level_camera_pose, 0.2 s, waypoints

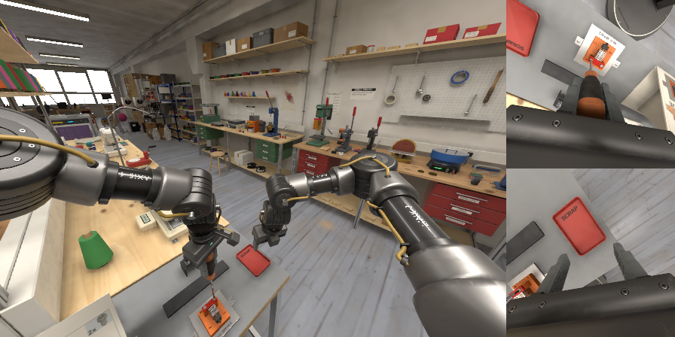R 46 524 473, -11 95 29, 93 0 37, 69. L -129 461 334, 0 100 0, -47 0 -88, 29. Base. Camera 672, 0 40 91, 100 0 0
R511631368489595529593500537069 L468615334500600500453500412029 B500500500

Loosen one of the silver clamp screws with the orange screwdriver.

L468616334500600500437500422000
